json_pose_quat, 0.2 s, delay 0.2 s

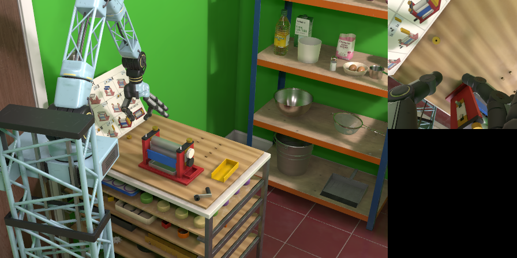R 635 -18 164, 1 -2 -100, 39 -92 2, 37, tips 0 -31 176, 30 125 157, 0 29 178, -30 123 159. Base. Camera -1330 -820 1347, 83 23 -51, 27 -96 0
{"arm": {"position": [0.635, -0.018, 0.164], "rotation": [0.011, 0.980, 0.197, 0.003], "gripper": 0.037, "thumb": [0.000, -0.031, 0.176], "index": [0.030, 0.125, 0.157], "middle": [0.000, 0.029, 0.178], "ring": [-0.030, 0.123, 0.159]}, "base": [0.000, 0.000, 0.000]}

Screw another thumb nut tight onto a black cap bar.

{"arm": {"position": [0.668, 0.043, 0.081], "rotation": [0.014, 0.898, 0.440, 0.005], "thumb": [0.000, -0.032, 0.176], "ring": [-0.030, 0.125, 0.157]}}
